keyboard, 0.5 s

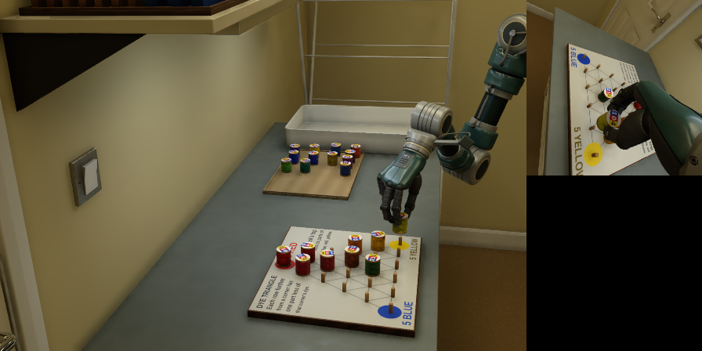R 279 592 1236, -4 100 -3, -75 -5 -66, 24, tips 15 28 124, 24 67 125, 6 67 125, -10 43 56, -22 42 51. Base. Camera 708, -1 37 93, 100 4 0

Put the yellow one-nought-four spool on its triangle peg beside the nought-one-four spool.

> d1 f33 s1 x15
